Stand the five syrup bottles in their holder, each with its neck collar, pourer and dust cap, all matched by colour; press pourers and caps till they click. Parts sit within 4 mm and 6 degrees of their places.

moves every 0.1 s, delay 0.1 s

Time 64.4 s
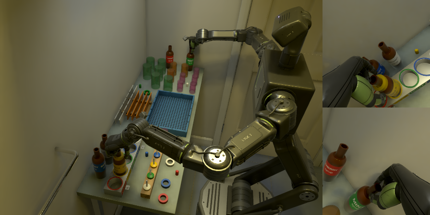C539 R555714665496598520480479596008t515531624i515564625m507544570r490540562l479539556e639667619 L460716437500600502596500471034t514487624i515420625m506457574r490459566l479461559e548669388

R501498499m500500497r500500497l500501498
hold
Rm500500497r500501498l500501498
hold
hold
R500484498i503483494m500501498r499501499l500501499 L501493499t501504500i500495500
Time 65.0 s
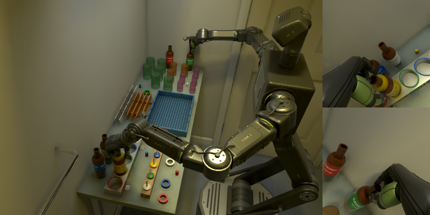C539 R556714666496598521480479596008t515531624i515564625m507544565r491541558l479541552e639667619 L460716437500600502596500471034t514487624i515420625m506457574r490460566l479461559e548669388

R500467497 L501481499m500499503
R499453493500497500500 L501471499m500500499
R498447486500494500500r500501499 L506469500501501500500m500501497
R495448477500491501500 L520473504500506500500t500501500
R491455467500488501500 L533480508500510500500
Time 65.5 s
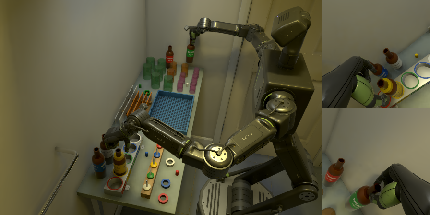C539 R554694661494598520474479594009t515530624i515563625m507545563r490542557l478542551e640664620 L462704437501600502595500469040t515491624i515415625m506456576r490460566l479461559e548665387

R488464459500485500500 L543486511500513500500m500500499
R486472453499482500500 L548493512500515500500
R485480450499481500500 L547498512500515500500e519495480
R484484449500481500500e490500500 L543502510500514500500
R483488449500482500500 L533504507500510500500
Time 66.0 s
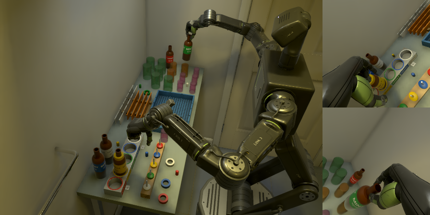C539 R547678637488598517446479582009t515530625i515563625m507545563r490542556l478542551e638662620 L486700444500600500584500446041t515492624i515415625m506457574r490460566l479461559e557663376

R484490450500483500500 L522504504500507500500
R486493456499484500500 L511503501
R488493463499487500500
R491494473500491500500
R495496483500495500500
